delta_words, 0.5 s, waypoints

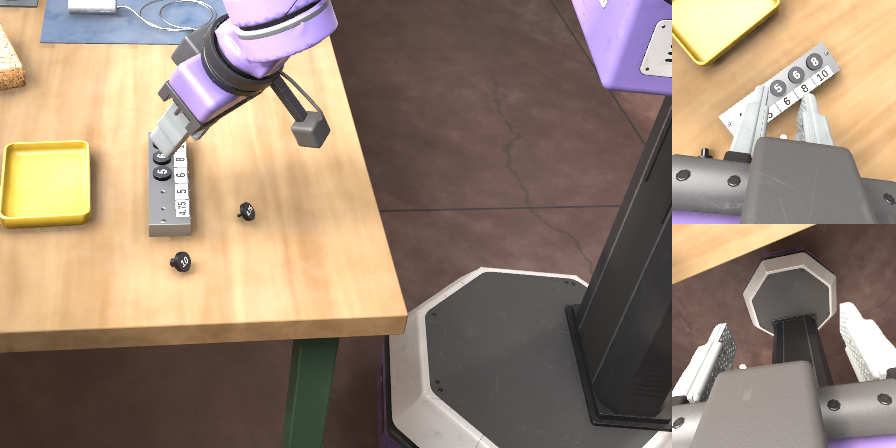R 105 380 1001, 0 100 0, 2 0 100, 94. L -95 536 727, -42 85 31, 59 0 80, 28. Camera 616, 7 66 75, 99 -10 0

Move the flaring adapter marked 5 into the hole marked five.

R right 0 L left 22 down 45 away 11 tipaway 0
